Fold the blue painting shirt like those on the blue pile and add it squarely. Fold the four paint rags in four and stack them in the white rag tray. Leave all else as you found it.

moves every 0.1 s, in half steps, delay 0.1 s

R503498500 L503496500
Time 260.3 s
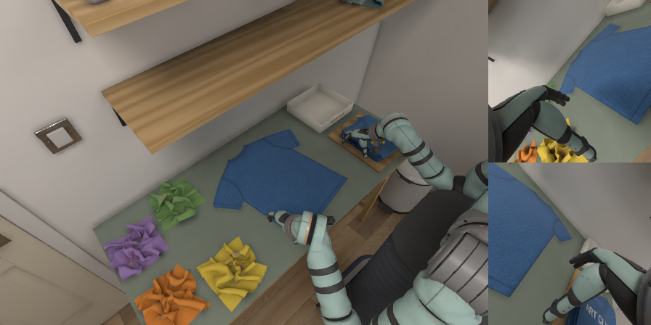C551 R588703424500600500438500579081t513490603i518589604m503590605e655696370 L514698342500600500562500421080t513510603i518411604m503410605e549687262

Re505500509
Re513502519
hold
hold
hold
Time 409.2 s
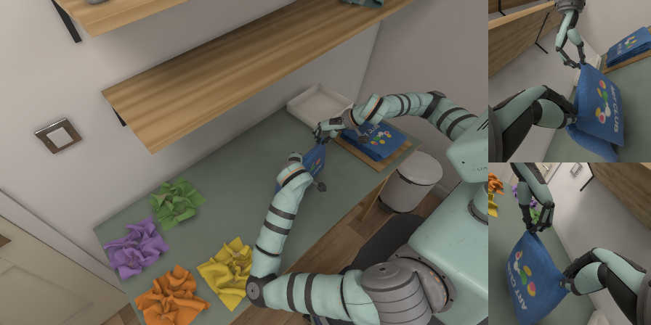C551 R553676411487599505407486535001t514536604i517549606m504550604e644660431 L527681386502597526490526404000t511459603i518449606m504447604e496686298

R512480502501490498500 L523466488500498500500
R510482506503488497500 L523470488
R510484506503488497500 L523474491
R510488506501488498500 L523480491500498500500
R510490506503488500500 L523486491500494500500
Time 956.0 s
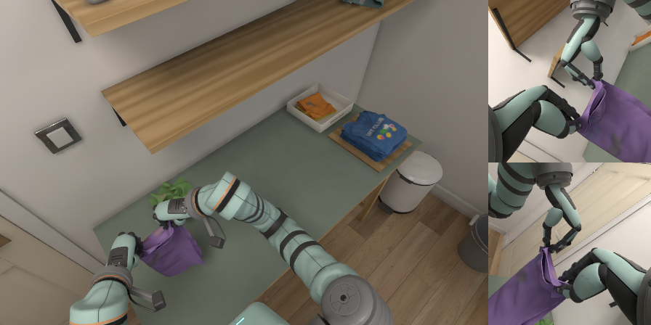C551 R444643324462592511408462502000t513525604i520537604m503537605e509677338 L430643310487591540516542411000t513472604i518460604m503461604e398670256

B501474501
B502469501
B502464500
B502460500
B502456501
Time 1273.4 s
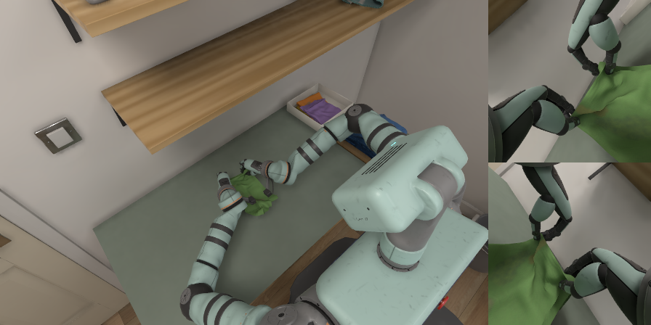C551 R484718413466588534425453546000t514533603i518545606m503547604e577652409 L462718400475588541523546414000t514465603i517453605m503454604e455692291

hold
R499504502 L499504502
R496512505e488506495 L495512506
R496520507e485510496 L494520508
R495522506 L495522506
R499520502495500496500 L499518502495500496500
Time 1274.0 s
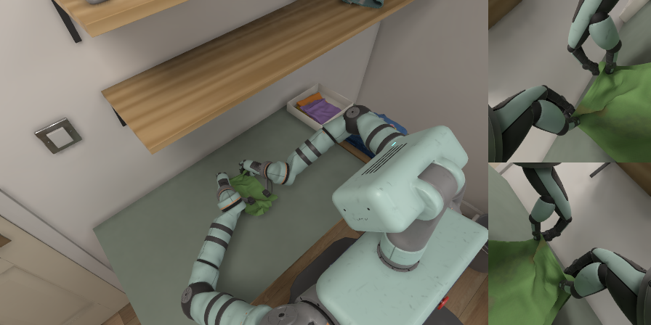C551 R483721414466588534425453546000t514533603i518545606m503547604e575654409 L461722401475588541523546414000t514465603i517453605m503454604e456693292

R504512495491500492500 L504512495491500492500
R508508491489500491500 L506510490489500491500
R510508488489500491500 L509508486489500491500
R510506488489500491500 L510506488488500493500
R509504489489500491500 L509504489488500493500
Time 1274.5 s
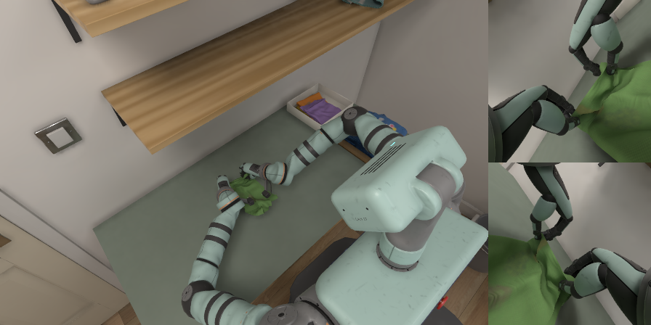C551 R484726412472593526422463550001t514533603i518545606m503547604e574652409 L462726400482593533526537411000t514465603i517453605m503454604e455692293

R506504492489500491500 L506504490488500490500
R505504494486500491500t501513495 L505504491488500490500
R505502494488500490500 L505502494488500493500
R505500494489500491500e485480496 L504500495488500493500e494482513
R505502494489500491500 L504500495489500491500
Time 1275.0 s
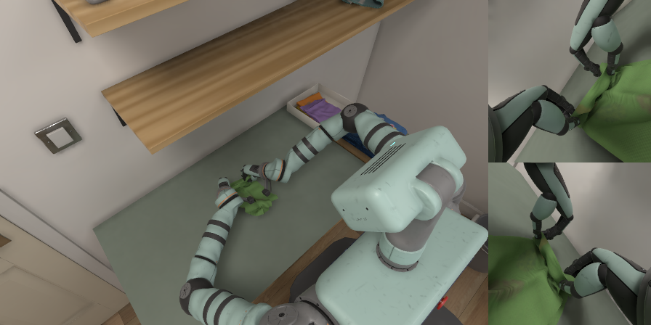C551 R485728410481597515419476553001t514533603i518545605m503547604e572648408 L464728398490597522528524407000t514465603i517453605m503454604e454689295

R504500495491500492500 L504500495491500492500
R503498497492500494500 L503500497492500494500
R503498497495500496500 L501498498495500496500
hold
R501498498498500499500
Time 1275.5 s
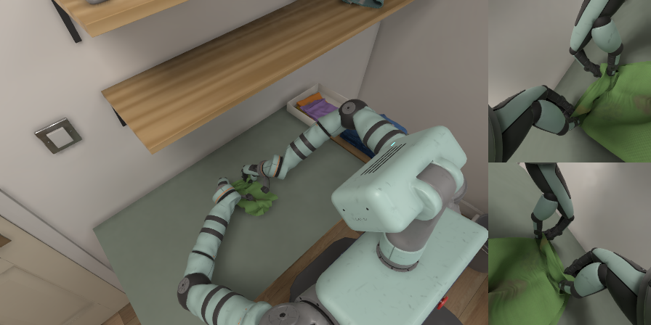C551 R486728409486599509418484555001t514533603i518545605m503547604e571646408 L464729397496599515530516406000t514465603i517453605m503454604e454687296

hold
hold
R498498499 L497496497498500499500
R494498500498500499500 L493496499497500497500
R490498502495500496500 L490496502495500496500
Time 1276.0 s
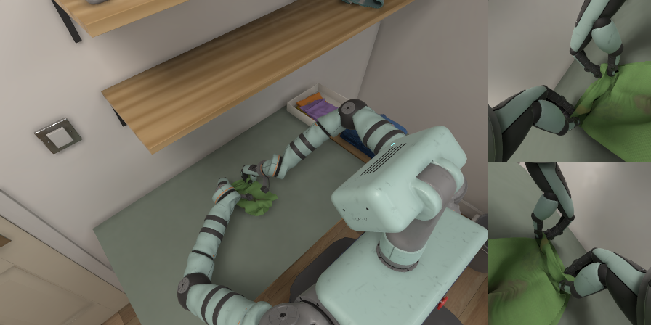C551 R486728409487599508418485555001t514533603i518545605m503547604e570645407 L464729397496599515530515406000t514465603i517453605m503454604e453687296

R489496504495500496500 L486498504495500496500
R488496505495500496500 L485498506494500498500
R485498508494500495500 L485498508493500496500
R485498511494500495500 L487498510494500495500
R488498511494500495500 L488498511494500495500
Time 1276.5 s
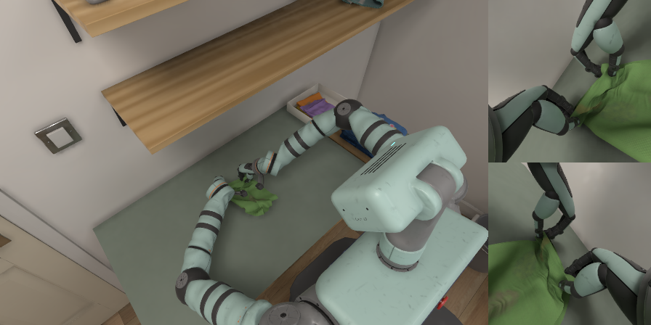C551 R482729411491600503417491555000t514533603i518545605m503547604e564643405 L460729399500600509530509405000t514465603i517453605m503454604e453683300

R493500512494500495500 L490498512495500496500
R493500512495500496500e478494486 L491502511495500496500
R494500510497500497500e479496488 L494502508497500497500
R496500507e486502491 L496500505498500499500
Re491504495 L499500502498500499500
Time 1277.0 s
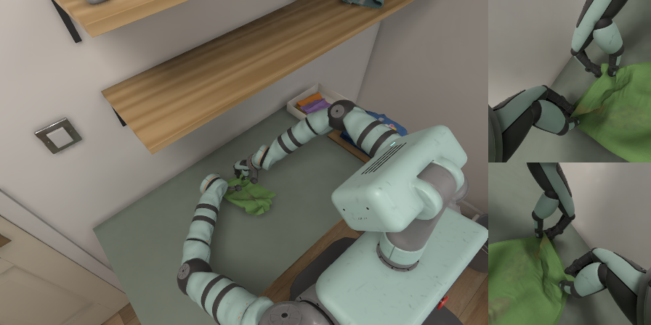C551 R479730414495600498417497556000t514533604i518545605m503547604e560641402 L457730402504600505530503405000t514465603i517453605m503454604e454681304

R501498498500500500500
hold
hold
R503500497495500491500
R501500498490500484500t500507497i499494497m500501499
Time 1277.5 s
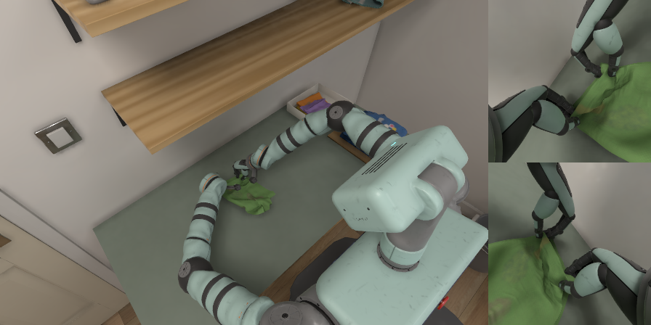C551 R479730415498600496417501556001t514533604i518545605m503547604e558640401 L457730402504600504530503405000t514465603i517453605m503454604e455681304

R501498498491500482500t499496500i500505500m500507501
R503498497491500482500t499488501i500513500m500512501
R504498495493500489500t499486501i500514500
R505498494
R508496494498500499500t500495500i500504500
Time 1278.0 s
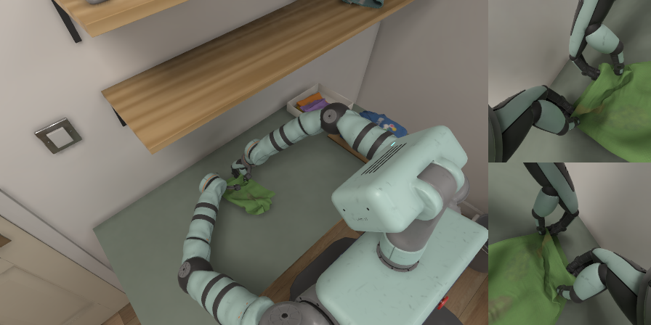C551 R479730414509599490418514555024t512521604i518558605m503558605e555640398 L457730402504600504530503405000t514465603i517453605m503454604e455681304

R508496494498500496500m500503500
R507498495m500502500
R507498495498500499500
Rm500500501
R504498498
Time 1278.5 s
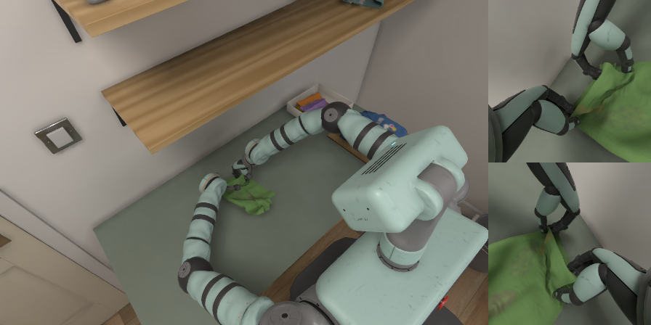C551 R481730413511599488418516555028t512519604i518559605m503560605e555639399 L457730402504600504530503405000t514465603i517453605m503454604e455681304

R503498500t500501500m500501500
R502498501t501506499i500496499m500499499
R500498503t501510498i499493499m500497499
R499498504t501510498
R499496504
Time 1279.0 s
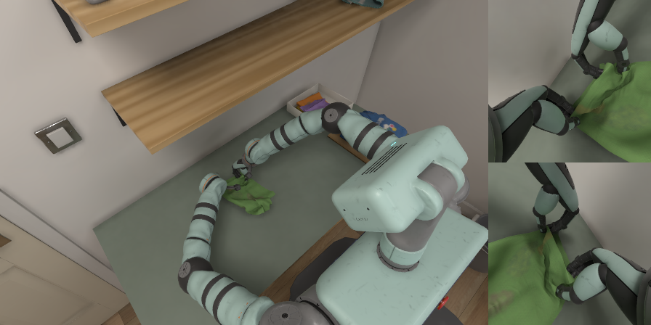C551 R480730414512599488418516555016t513527603i517554604m504558604e555640399 L457730402504600504530503405000t514465603i517453605m503454604e455681304

R499496504t499492502i500505501m500502501
R496496507m500502501
R495498509
R495498509
R495496509
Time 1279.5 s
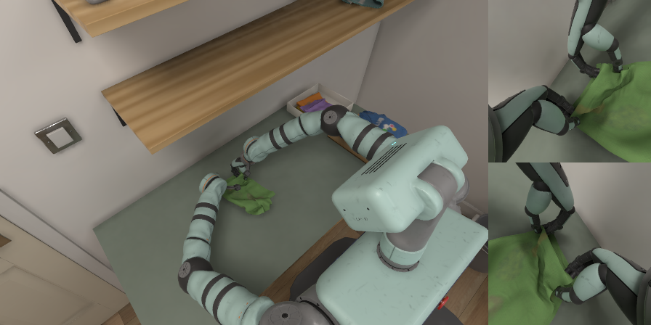C551 R479730417512599488418516555026t512520605i517558605m504559605e555643399 L457730402504600504530503405000t514465603i517453605m503454604e455681304

R496498507i501501500
R496498505
Ri500501500
hold
Rm500501501
Ri500501500
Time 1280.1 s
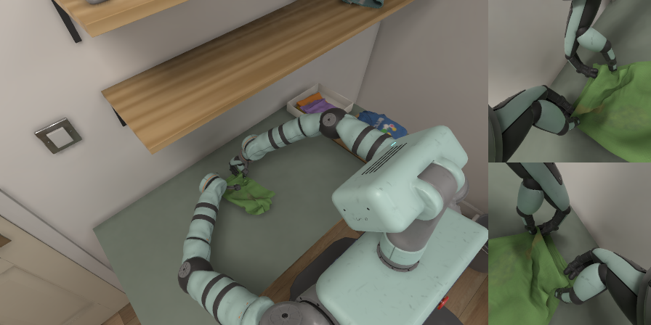C551 R477730418512599488418516555027t512519605i518559605m504558605e554645398 L457730402504600504530503405000t514465603i517453605m503454604e455681304

Rt500498500i500504500m500504501
R502496501t500492500i500509500m500511500
Rt500489500i500511500m500516500
R502498501m499515499
R500498503i500506500m499512500
R500498503
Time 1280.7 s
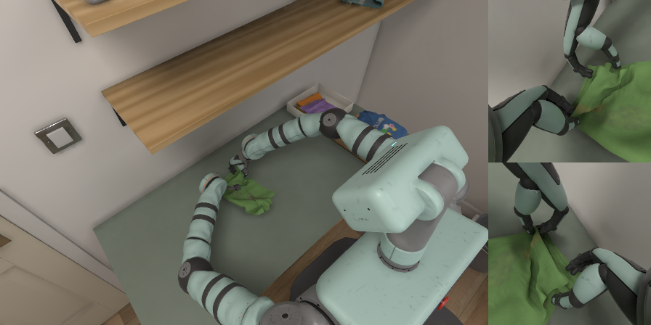C551 R477730419511599488418516555049t512509605i518570605m503573604e554645398 L457730402504600504530503405000t514465603i517453605m503454604e455681304

R500498503
R502498501498500499500
R502498501i500499500m500502500
R500498503m500501501
Rm500500501
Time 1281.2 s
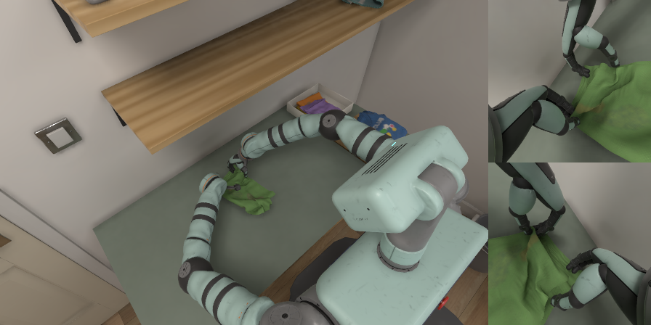C551 R477729420512599488418517555052t512508605i518571605m503574605e554646398 L457730402504600504530503405000t514465603i517453605m503454604e455681304

R502498501m500500501
R503498503m500500501
Rm499499501
R503498500
Rm499499500
Rm499499500
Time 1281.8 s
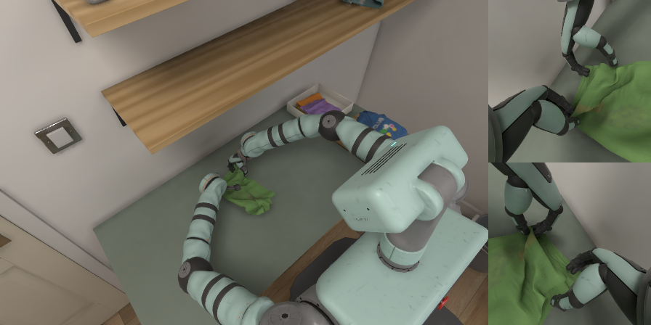C551 R476729421512599488418517555050t512508605i518570605m503571605e554647398 L457730402504600504530503405000t514465603i517453605m503454604e455681304

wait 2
R503498497502500501500m499499500
R503496497503498503500
R503494497505498504500
R502492494505496507500m500499500
hold
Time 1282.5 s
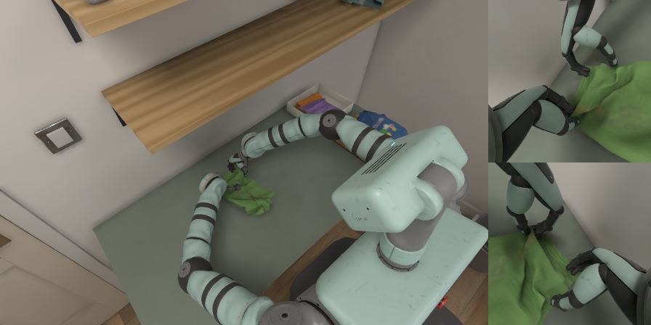C551 R476729421510599491417513554050t512508605i518570605m503571605e555645399 L457730402504600504530503405000t514465603i517453605m503454604e455681304

Rm501500500
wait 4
R503496497
hold
R503496497
hold
hold
R501494496505498504500t501505500i500495500m500495500e497492497
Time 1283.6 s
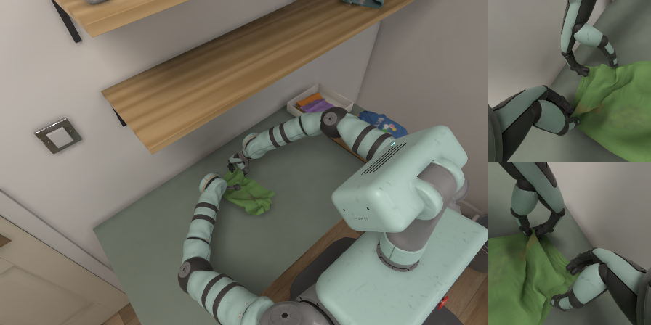C551 R476729421508599491416512553050t512508605i518570605m503570606e555644399 L457730402504600504530503405000t514465603i517453605m503454604e455681304

R502492494508496509500t501510500e496484499
R502494494508494509500t500504500i500495500m500495500e498486499
R505494494508494509500t500504500i500495500m500494500
R505496494506492508500t500500499i500499500m500499500
R505498494503492505500t500505499i500497500m500498499e514510509
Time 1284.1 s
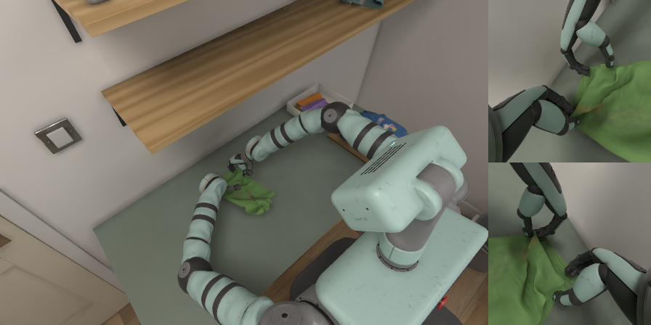C551 R476728420500600498413501549036t513515605i517564605m504563606e555639399 L457730402504600504530503405000t514465603i517453605m503454604e454681304

R505500494502490504500t500501500m500498500e515516510
R507500495502488504500t500502500m500498500e515516510
R505500494502488504500t500508499i500494499m500496499
R504504495500490503500t500502500i500499500m500499500
R505508497t500499500
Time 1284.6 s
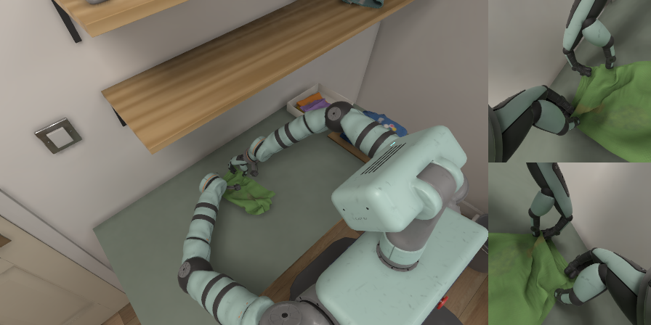C551 R477729419497600499408498539026t513521604i517559605m504560605e559642402 L457730402504600504530503405000t514465603i517453605m503454604e454681304

R504512495500498500500
Rm500501500
hold
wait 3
R504500495
hold
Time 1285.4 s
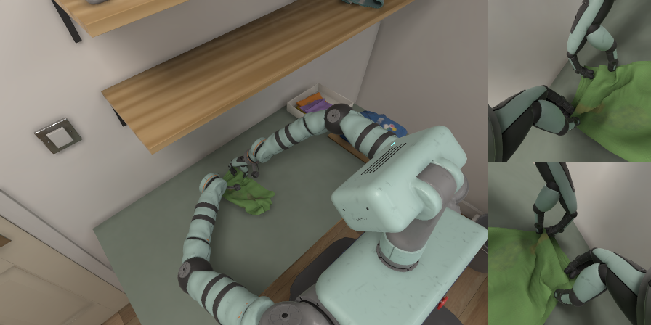C551 R477731419497600499408498539030t513518604i517560605m504561605e559643401 L457730402504600504530503405000t514465603i517453605m503454604e454681304

Rt500499501
Ri500501500
Rm500501501
hold
Rt500492500i500505500m500507500
Rt500484500i500511500m500514500
Rt500483499m500515499
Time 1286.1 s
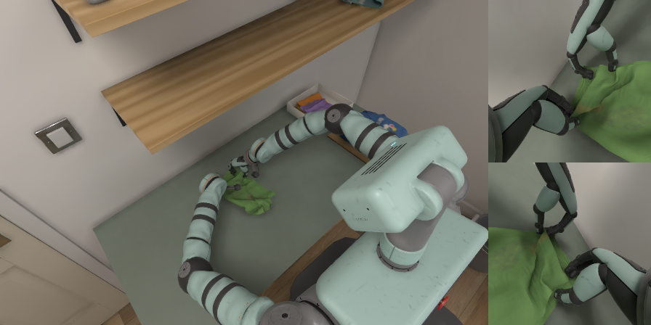C551 R477731419497600499408498539039t512514605i517566605m504567605e559643401 L457730402504600504530503405000t514465603i517453605m503454604e454681304

Rt500485499m500512499
Rt501489499
Rm500498500
R504500498500502500500t500504501i500496500m500497501
R503500500500508500500t500515501i500492500m500495501
